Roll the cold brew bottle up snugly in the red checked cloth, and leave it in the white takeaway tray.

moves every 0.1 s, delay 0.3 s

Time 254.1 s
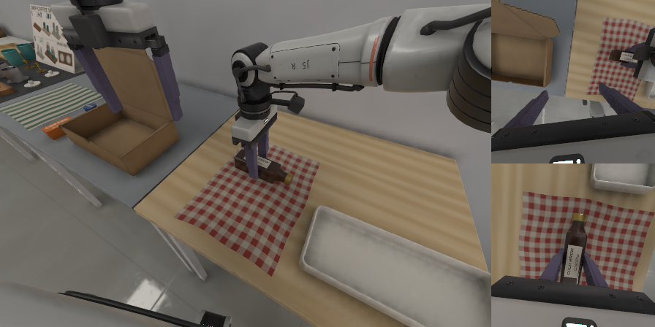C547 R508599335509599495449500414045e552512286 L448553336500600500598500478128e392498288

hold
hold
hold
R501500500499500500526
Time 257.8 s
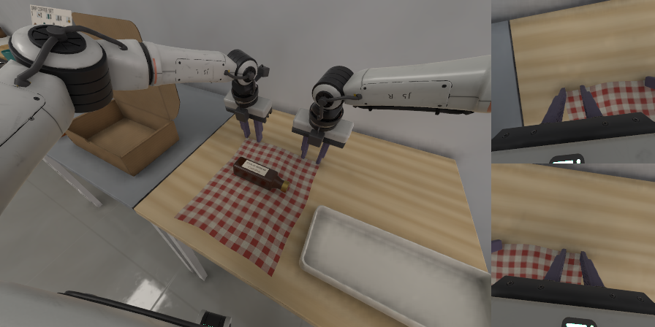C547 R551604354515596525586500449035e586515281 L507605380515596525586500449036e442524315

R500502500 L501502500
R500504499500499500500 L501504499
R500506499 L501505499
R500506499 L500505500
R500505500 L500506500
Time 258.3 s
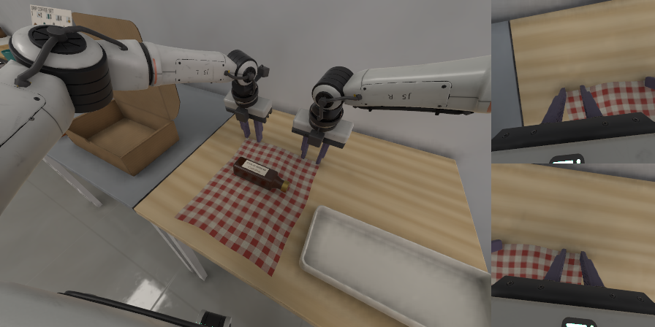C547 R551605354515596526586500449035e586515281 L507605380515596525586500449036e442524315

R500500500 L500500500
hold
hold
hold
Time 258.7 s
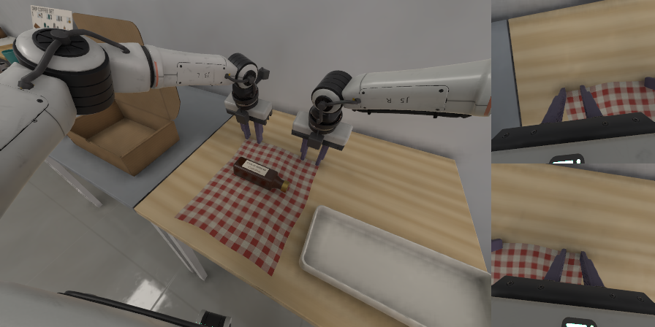C547 R551606354515595526586500450035e586516282 L508606380515595526586500450036e442525316

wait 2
R500501500 L500501500
R500503500 L500503500
R500505500 L500505500
R500507500 L500507500
R500501501 L500501501
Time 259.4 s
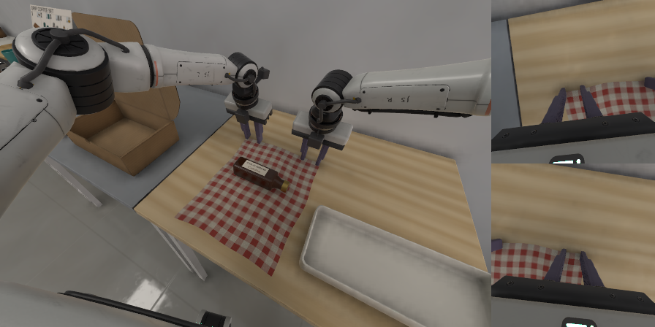C547 R551606354515596526586500450035e586516281 L508606380515595526586500449036e442524315

R500501500 L500501500
hold
hold
hold
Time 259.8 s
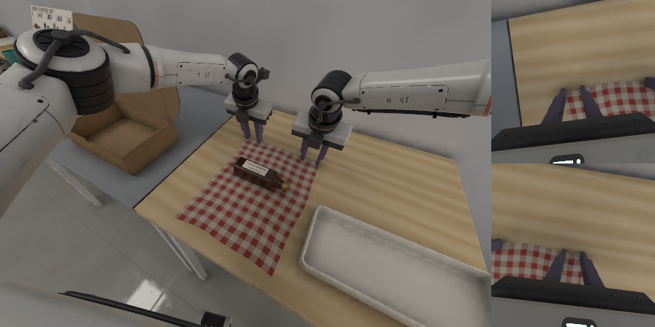C547 R551606354515596526586500450035e586516281 L508606380515596526586500449036e442525315

hold
R499503500500501500464 L501503499500500501490
R499504500 L502504499500500501490
R498504500 L502504499500500500490
R498504501 L502504499
R497504501 L503504498499500500490
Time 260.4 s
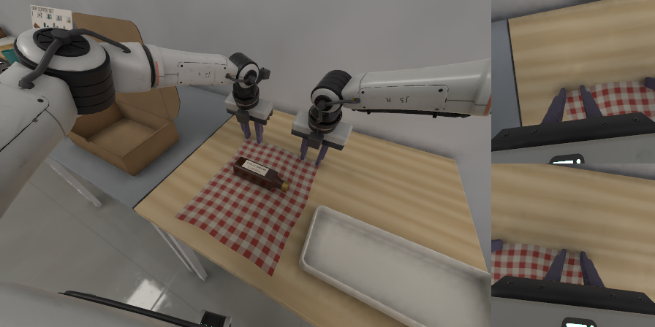C547 R551606354515595526586500449035e586516282 L508606380514595526586501449036e442525315

R497504502 L503504498499500501490
R498504501 L503504499500500501490
R498504501 L502504499500500500492
R498504501 L502504499499500500492
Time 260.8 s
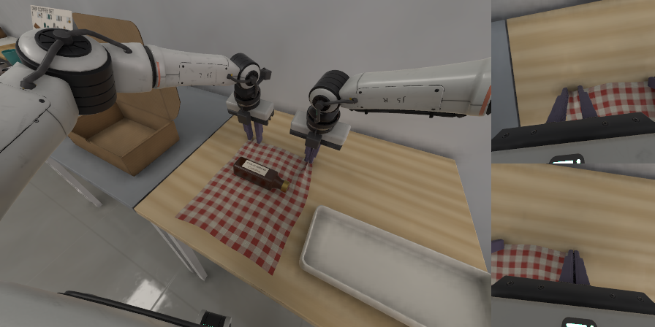C547 R550606354515595526586500449001e585516282 L509606380515596526586500450017e443525315

hold
L501504500500500500495
hold
L500504500
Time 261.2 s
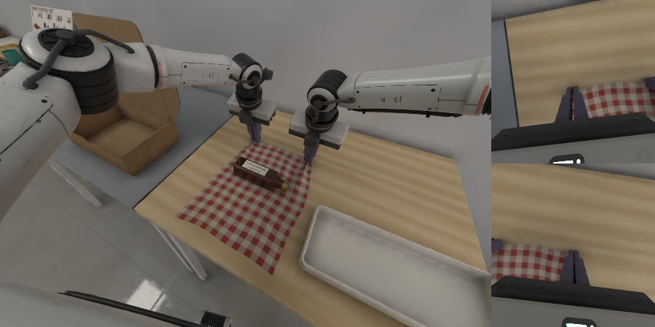C547 R550606355515595526586500449001e584517283 L510606379514596525586501450005e444525315

R499501499 L499501499
R496486495 L497486495
R493468490 L494467490
R489455483502500498500 L491454483502500499500
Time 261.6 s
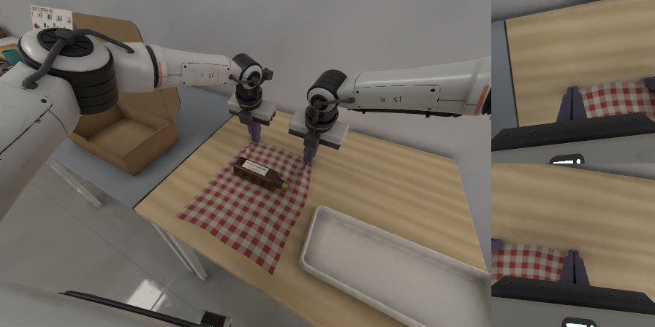C547 R550606355515595526586500449001e584517283 L510606379514595526586501450002e443525315

R486454476503500497500 L488455477503501498500
R482460469504500497500 L483462471503501498500
R478468463504500498500e497468485 L480468466503500498500e461472483
R475478458503500498500 L477477460503500498500e459476480
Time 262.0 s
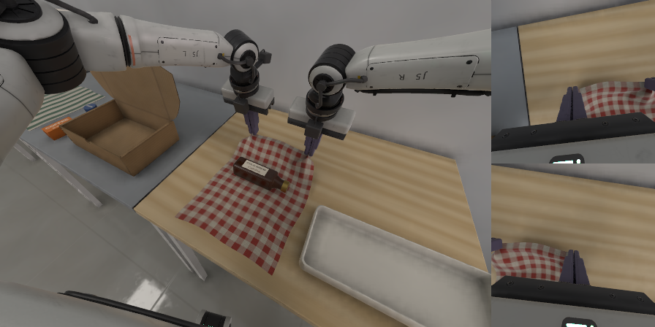C547 R546592349517595528586500449001e585509279 L506591373515595528586501450002e436516314

R474489456503500497500 L475486457503500498500e458483479
R476504458504500497500 L475499457504500497500
R478518462504500497500 L476512458504500497500
R482531470504500498500 L479526465504500498500
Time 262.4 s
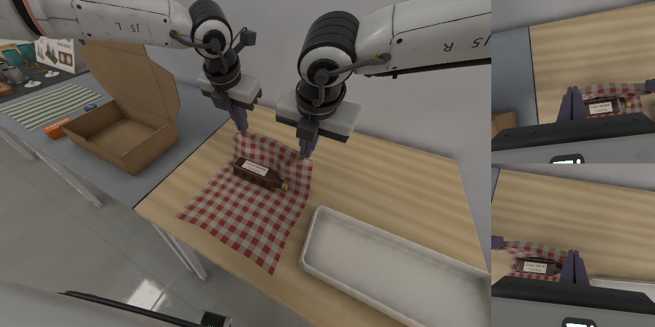C547 R536579332520592534586500449001e584495273 L497579357519592534586501449002e419504307

R487538478503500498500 L484536474504500498500
R493531487 L492536484
R497518495500500500524 L496529492500500500524e500510505
R500508499 L499516497
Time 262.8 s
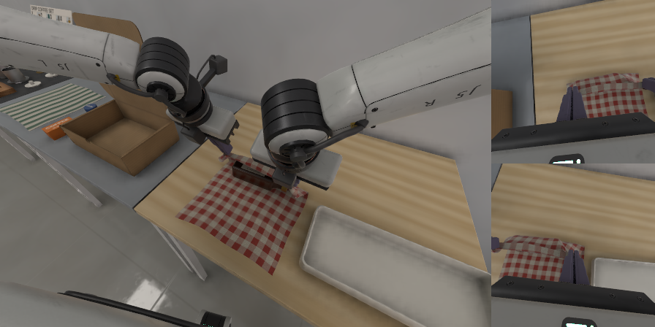C547 R527589317524588540586500449001e576491273 L487586341523588540586501449002e402504299

L500506499500500500500
hold
hold
hold
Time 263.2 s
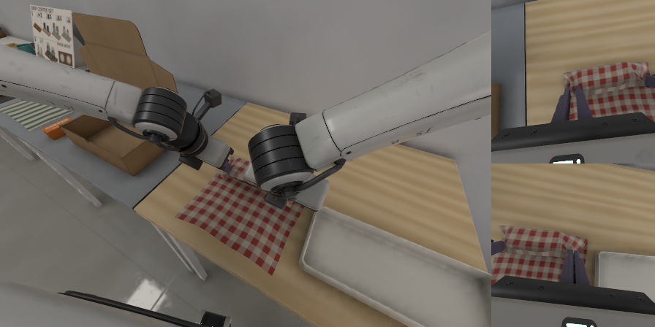C547 R525596314525588541586499449009e571495277 L485596338524588542586501449024e400509300

R500498500 L500498500
R498490498 L499489498
R497480496500500500540 L497479495
R495473495500503501540e501485489 L491469494499500501500
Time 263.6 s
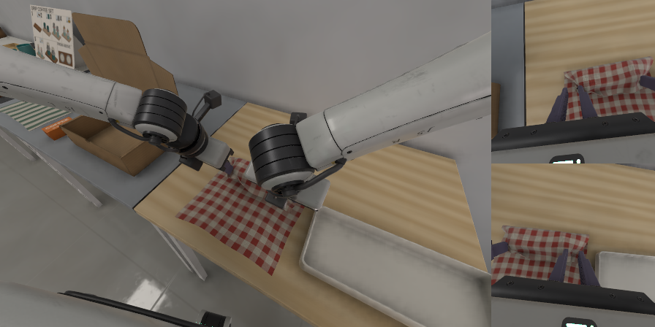C547 R525596314525588541586499449025e571495277 L485597337524588541586501449026e400509300

R494473496500507502540 L483463495497500502500
R492483504499515505540 L470463500495500503500
R492496511498523508540 L459466505492500504500
R491503514497527509531 L454467508491500505500e478500478
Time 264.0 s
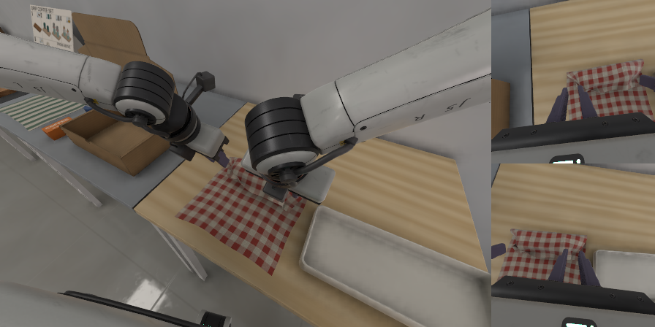C547 R524586313525588540584501446038e571491274 L482586335523589541586501449026e397506296

R491504514497527509500 L456469507491500505500e485498482
R490504514498527510500 L468478505493500504500
R490504514498527510500 L481489503496500503500
R490504514498527509500 L491496502
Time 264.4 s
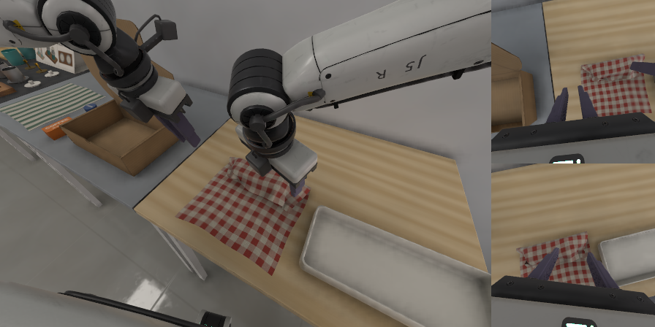C547 R520584317526592528560507420082e569492275 L465570337518594530586500449026e386505286

R489503514498527509500
R489503515498527509500 L499500501500499501500
R489503515498527510500
R489503515499527510500e495509505
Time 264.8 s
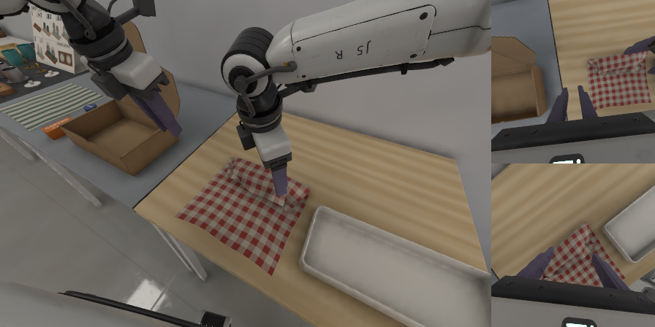C547 R515586323521597514520509403097e565498279 L457565338515596525586500449026e383505283

R488503515499527509500e494509504
R488504515498525509500e495511505
R491508514498522508500
R495516510499515505500
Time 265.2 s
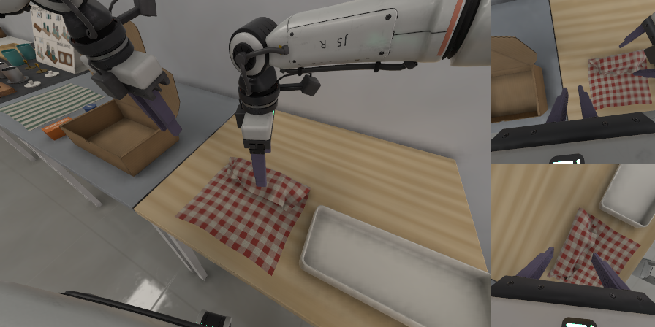C547 R510587330510599504477506403097e562503282 L457565339514596525586500449026e383505283

R497523505500507503500
R499523503
R501518502
R501510501
